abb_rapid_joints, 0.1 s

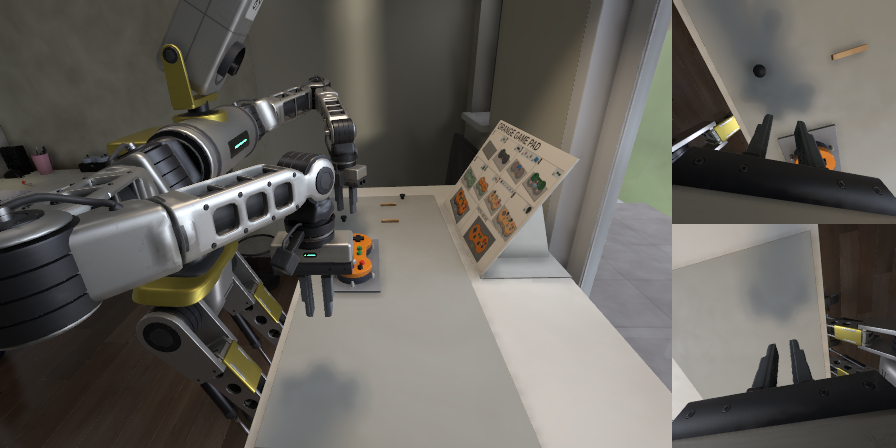R joints 112 79 -110 138 -86 88 -32, 292 -277 122, 0 0 -100, -100 1 0, 17. L joints 108 58 -116 135 -91 76 -45, 308 200 83, 0 -1 -100, 86 -51 1, 32. Torso joints 384. Base. Camera 375 -712 470, -10 90 -43, 99 8 -7
T_ROB_R: MoveAbsJ [111.7,79.1,-109.9,137.7,-86.2,87.9,-31.6], vmax, fine, tool0;
T_ROB_R: g_MoveTo 17.3;
T_ROB_L: MoveAbsJ [107.8,58.4,-115.9,135.5,-91.2,75.6,-45.4], vmax, fine, tool0;
T_ROB_L: g_MoveTo 31.5;
Set_torso [384.2];
Set_base [0.0,0.0,0.0];

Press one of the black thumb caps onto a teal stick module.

T_ROB_R: MoveAbsJ [111.6,79.0,-110.0,137.7,-86.3,87.9,-31.5], vmax, fine, tool0;
T_ROB_L: MoveAbsJ [109.7,70.6,-118.2,137.3,-92.7,78.8,-55.1], vmax, fine, tool0;
Set_base [0.1,0.0,0.0];
